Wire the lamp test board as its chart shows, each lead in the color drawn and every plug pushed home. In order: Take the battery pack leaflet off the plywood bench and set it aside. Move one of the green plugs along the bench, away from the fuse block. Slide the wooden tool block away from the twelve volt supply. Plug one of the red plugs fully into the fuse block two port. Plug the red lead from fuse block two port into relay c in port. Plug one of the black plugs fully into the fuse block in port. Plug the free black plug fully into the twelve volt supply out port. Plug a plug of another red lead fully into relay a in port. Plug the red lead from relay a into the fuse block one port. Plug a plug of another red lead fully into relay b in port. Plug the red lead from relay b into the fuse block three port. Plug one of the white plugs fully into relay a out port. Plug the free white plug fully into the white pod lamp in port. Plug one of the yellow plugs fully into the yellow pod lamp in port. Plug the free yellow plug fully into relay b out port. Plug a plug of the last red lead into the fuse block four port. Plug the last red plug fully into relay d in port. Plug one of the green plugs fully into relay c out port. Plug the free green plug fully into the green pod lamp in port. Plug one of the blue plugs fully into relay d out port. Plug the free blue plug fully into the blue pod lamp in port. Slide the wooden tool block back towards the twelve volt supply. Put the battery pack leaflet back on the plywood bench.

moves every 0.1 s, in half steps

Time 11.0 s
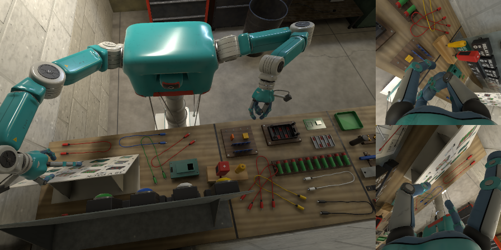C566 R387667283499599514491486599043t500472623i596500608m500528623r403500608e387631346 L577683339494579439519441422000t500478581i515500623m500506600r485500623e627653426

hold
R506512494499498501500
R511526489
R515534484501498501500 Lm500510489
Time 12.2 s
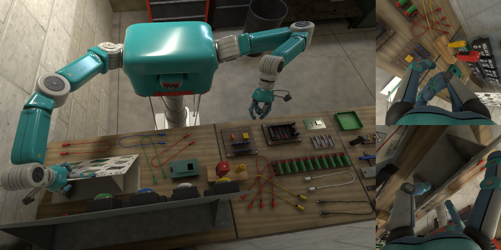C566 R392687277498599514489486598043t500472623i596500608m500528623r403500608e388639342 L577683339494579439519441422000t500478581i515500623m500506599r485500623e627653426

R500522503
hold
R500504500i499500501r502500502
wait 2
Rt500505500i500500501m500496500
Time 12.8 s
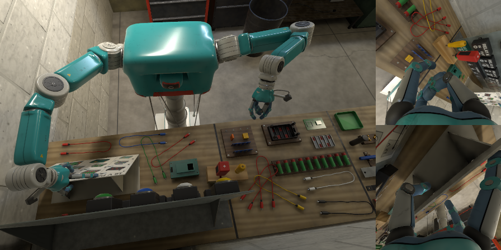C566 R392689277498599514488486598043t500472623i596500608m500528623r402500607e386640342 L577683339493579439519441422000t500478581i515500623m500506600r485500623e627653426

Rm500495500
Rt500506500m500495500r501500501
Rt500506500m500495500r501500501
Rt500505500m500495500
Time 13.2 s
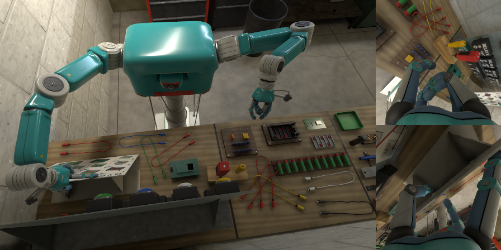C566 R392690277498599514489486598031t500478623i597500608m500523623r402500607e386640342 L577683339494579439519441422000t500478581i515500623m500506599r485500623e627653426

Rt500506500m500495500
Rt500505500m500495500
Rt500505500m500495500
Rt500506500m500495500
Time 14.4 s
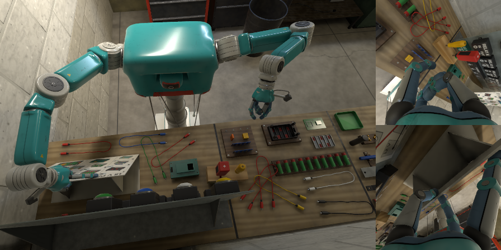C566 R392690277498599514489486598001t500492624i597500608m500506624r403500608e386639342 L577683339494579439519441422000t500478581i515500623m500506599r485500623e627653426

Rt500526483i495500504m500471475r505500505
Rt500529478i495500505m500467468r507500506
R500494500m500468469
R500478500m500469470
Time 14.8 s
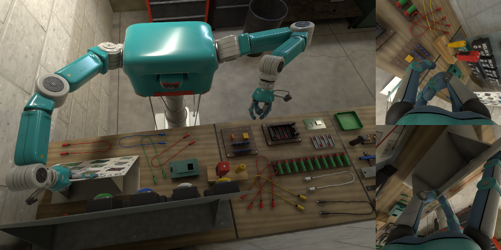C566 R392690277498599514489486598000t500494624i596500608m500504622r404500609e387640342 L577683339494579439519441422000t500478581i515500623m500506600r485500623e627653426

R500460503t500528477
R500448503i495500504m500470471
R501446504m500472473
R506444514
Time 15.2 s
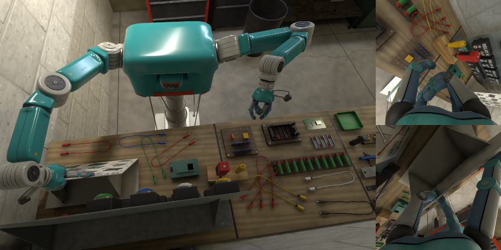C566 R392681277498599513489486598000t500493624i596500609m500503621r404500609e389638342 L577683339494579439519441422000t500478581i515500623m500507599r485500623e627653426

R514448528
R523466551e465448544
R531482569t500529476i495500504m500472474
R535492579
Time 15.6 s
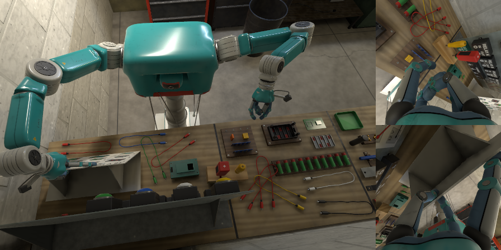C566 R397674286498599513489486598000t500493624i596500609m500503621r404500609e383628350 L577683339494579439519441422000t500478581i515500623m500506600r485500623e627653426

R538494579501498499500
R538494576
R538492576i495500504m500473475
R538492576
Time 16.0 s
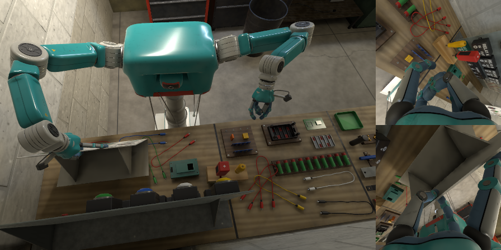C566 R404674301498599513488486598000t500493624i596500609m500503621r404500609e374622361 L577683339494579439519441422000t500478581i515500623m500506600r485500623e627653426

R536492575
R533492569
R530494563e488484530
R523494551t500530475m500473476
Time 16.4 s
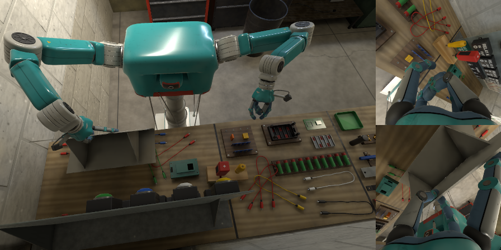C566 R412673317498599513488486598000t500493624i596500609m500503621r404500609e369619368 L577683339494579439519441422000t500478581i515500623m500506599r485500623e627653426

R516494535501498501500
R507496515
R501496504
hold
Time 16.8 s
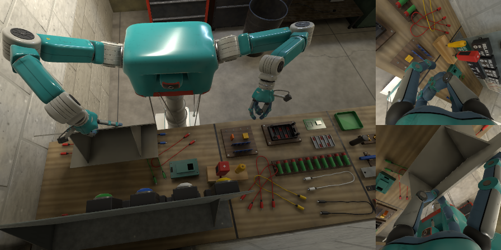C566 R414673322497599514487486598000t500493624i596500609m500503621r404500609e369618370 L577683339494579439519441422000t500478581i515500623m500506600r485500623e627653426

Rm500474477
hold
B495500502
B487500505
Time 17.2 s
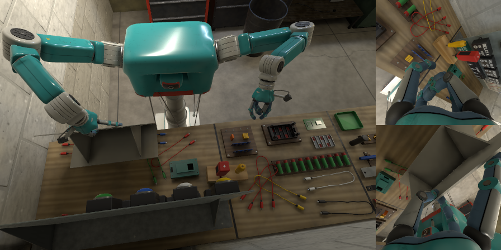C566 R414673322498599514487486598000t500493624i596500609m500503621r404500609e369618371 L577683340494579439519441422000t500478581i515500623m500507599r485500623e627653427

B477500510
Rt500530474m500474478 B468500514
B459500518
B451500521
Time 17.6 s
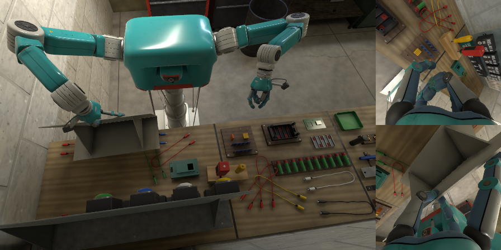C566 R416673334497599514484486598000t500493624i596500609m500503621r405500609e369618381 L578683356495579439522441422000t500478581i515500623m500506600r485500623e626653444

R501496501 L501498504500498500500 B444500525
B439500528
B435500531
B432500534
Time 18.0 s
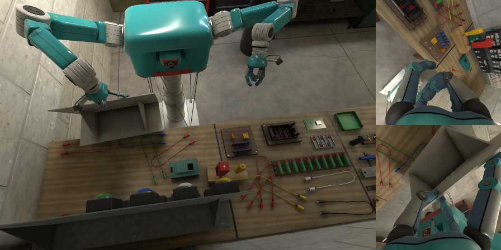C566 R418673356496599514479486597000t500493624i596500609m500503621r405500609e369618400 L579683387499579439526441424000t500478581i515500623m500506599r485500623e622653477

Rt500531473m500475479 B429500536
B430500538
B432500540
B435500541
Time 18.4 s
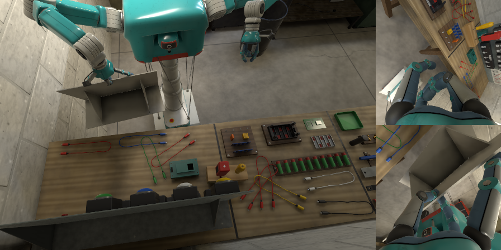C566 R419673382496599513473486595000t500494624i596500609m500503621r404500609e367618422 L577683423503579438531441426000t500478581i515500623m500506599r485500623e615653515

B439499541
Lm500510488 B445499539
B453499535
B460499532
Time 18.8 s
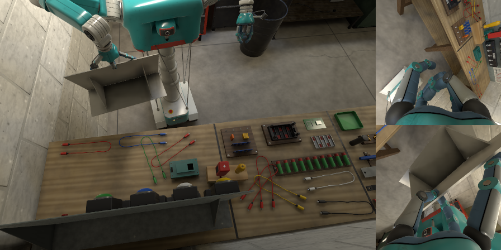C566 R421673402495599513467486593000t500494624i596500609m500503621r405500609e366618439 L576683453507579439536441428000t500478581i515500623m500506600r485500623e607653547

B469499527
B478500522
Rt500531472m500476480 B488500518
R500498497 L500498494
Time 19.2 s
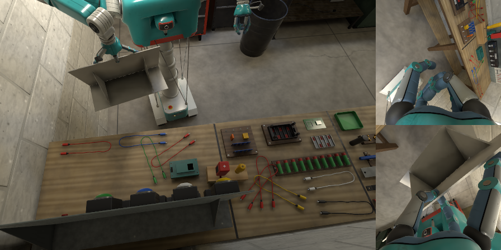C566 R422673409494599513463486592000t500494624i596500609m500503621r405500609e367618444 L575683466509579439538441429000t500478581i515500623m500507599r485500623e603653563

hold
hold
R497494506
hold
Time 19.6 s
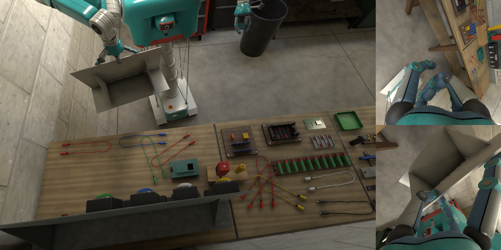C566 R424673409494599513462486591000t500494624i596500609m500503621r404500609e367618443 L576683468510579439540441430000t500478581i515500623m500507599r485500623e602652564

hold
hold
Rt500532471m500476481
hold
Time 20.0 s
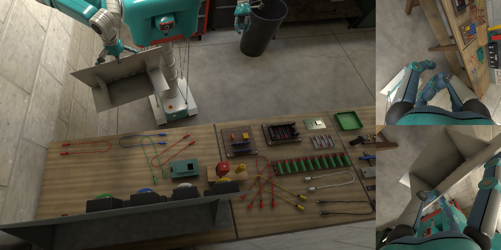C566 R424673408494599513462486591000t500494624i596500609m500503621r404500609e367618443 L576683468510579439540441430000t500478581i515500623m500507599r485500623e602652564

hold
R494510503500508500500
R487526507500518500500
R482540513500528500500
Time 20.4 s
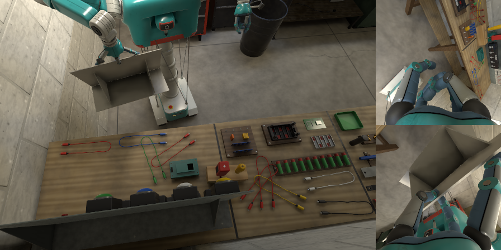C566 R423676409495599513468486594000t500494624i596500609m500503621r405500609e366619443 L576683468510579439540441430000t500478581i515500623m500507599r485500623e602652564

R479548516500534500500
R476554516500538500500
R475556514500538500500m500477482
R476554516501538501500
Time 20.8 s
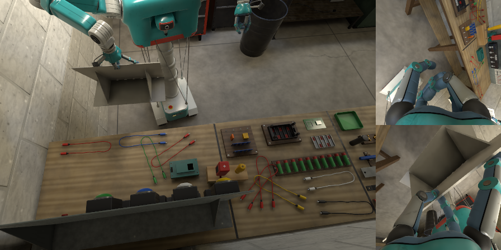C566 R419686412498599513490486599000t500494624i596500609m500503621r405500609e359623445 L576683468510579439540441430000t500478581i515500623m500507599r485500623e602652564

R476554516501538501500e466530503
R476554516500538500500e465532505
R475556517501538499500e465532507
R476556516501536499500e469532506
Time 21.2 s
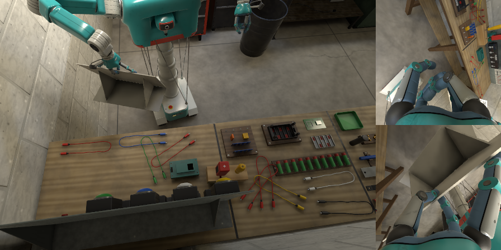C566 R413701415503599514522486596000t500494624i596500609m500503621r404500609e352629446 L576683468510579439540441430000t500478580i515500623m500507598r485500623e602652564

R476554516500536500500e468534507
R476554516500538500500e469536509
R476554516500538500500e472532509
R476556516500538500500t500532470m500477483
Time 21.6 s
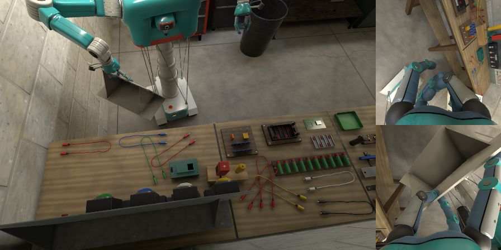C566 R408714418506599512548486587000t500494624i596500609m500504622r405500609e346637447 L576683468510579439540441430000t500478581i515500623m500507599r485500623e602652564

R476554516500538500500
R476554516500538500500e478530512
R476554516500538500500
R473558516500538500500
